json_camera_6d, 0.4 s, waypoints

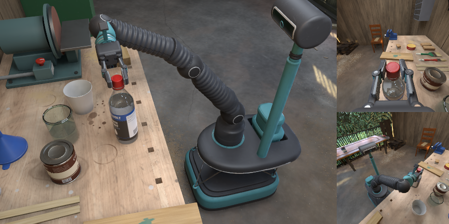R -143 -90 798, 31 79 -53, -95 22 -23, 32. Camera 1609, -1 -72 -69
{"arm": {"position": [-0.143, -0.090, 0.798], "rotation": [0.058, -0.574, -0.817, -0.948, 0.224, -0.225], "gripper": 0.032}}

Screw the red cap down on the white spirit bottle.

{"arm": {"position": [-0.144, -0.085, 0.800], "rotation": [0.045, -0.570, -0.820, -0.964, 0.190, -0.186], "gripper": 0.023}}
